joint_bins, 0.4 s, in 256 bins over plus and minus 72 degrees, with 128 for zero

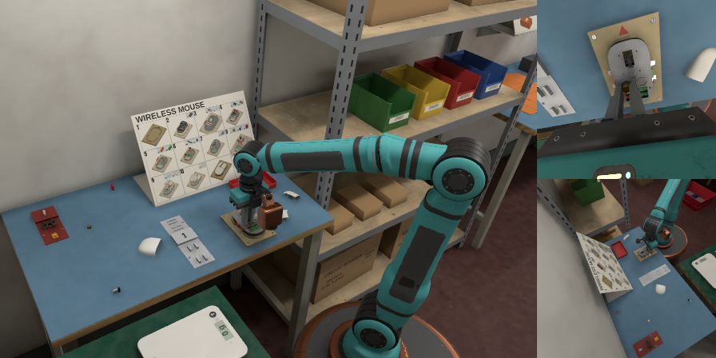R joints -5 -11 122 0 69 -150, 522 39 852, 0 0 -100, -43 -90 0, 12. Camera -23 1036 1829, 36 -73 -58, -87 -49 8

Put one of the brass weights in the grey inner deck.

128 128 129 128 127 128 16
